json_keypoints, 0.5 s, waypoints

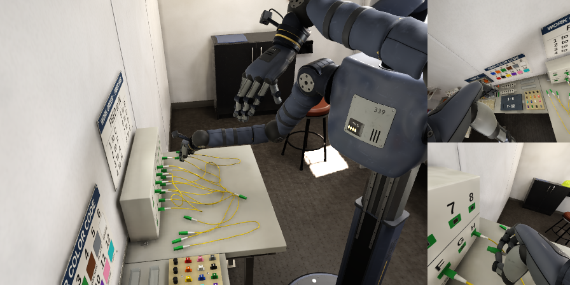R 377 -692 960, 37 -24 -90, -46 -89 4, 0, tips 17 36 106, 18 56 109, 6 45 63, -10 42 56, -22 41 51. L 433 -85 1471, 0 0 -100, -100 0 0, 96, tips 15 12 123, 21 -106 124, 4 -106 125, -13 -107 122, -28 -104 102. Base. Camera 863 419 1787, -44 -73 -53, -84 54 -5
{"right": {"points": [331.9, -663.0, 1068.0, 381.3, -682.8, 960.0, 372.1, -700.5, 960.9], "thumb": [16.7, 35.7, 106.2], "index": [18.5, 55.8, 108.5], "middle": [6.4, 44.7, 62.7], "ring": [-10.0, 41.9, 56.3], "little": [-21.7, 41.4, 51.2]}, "left": {"points": [432.7, -85.4, 1591.0, 374.6, -85.4, 1471.0, 490.6, -85.4, 1470.9], "thumb": [15.1, 12.0, 123.1], "index": [21.1, -105.7, 124.2], "middle": [4.0, -106.2, 125.3], "ring": [-12.5, -106.9, 121.6], "little": [-28.1, -104.4, 102.2]}, "base": [0.0, 0.0, 0.000]}

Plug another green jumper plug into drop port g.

{"right": {"points": [380.7, -674.7, 1050.2, 430.7, -692.7, 942.1, 421.9, -711.2, 943.1], "thumb": [20.6, 54.8, 94.2], "index": [23.1, 37.7, 95.1], "middle": [6.4, 44.8, 62.6], "ring": [-10.5, 41.5, 56.8], "little": [-21.0, 40.6, 51.8]}, "left": {"points": [433.0, -85.6, 1590.8, 374.8, -85.6, 1470.9, 490.8, -85.5, 1470.8]}}
